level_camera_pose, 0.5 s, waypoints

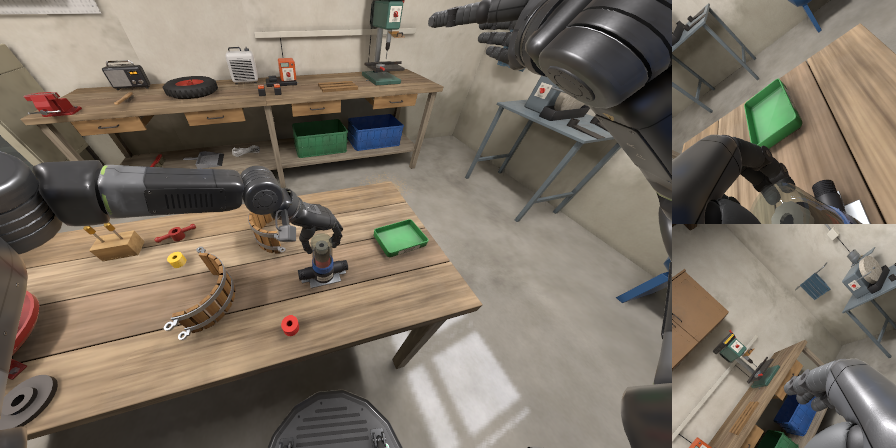R 182 20 424, -55 10 83, 83 -3 56, 96, tips 15 -12 123, 21 106 124, 4 106 125, -13 107 122, -28 104 102. L -35 445 360, 0 100 0, -92 0 -40, 47, tips 16 -15 124, 24 -78 125, 5 -78 125, -10 -41 58, -21 -40 52. Base. Head -4 42. Camera 586, 0 71 70, 100 0 0
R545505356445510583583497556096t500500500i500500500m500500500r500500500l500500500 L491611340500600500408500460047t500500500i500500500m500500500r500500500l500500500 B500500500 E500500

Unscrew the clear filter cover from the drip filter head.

L491611340500600500462500408032t502471493i498515497m500516496r499498498l500500499
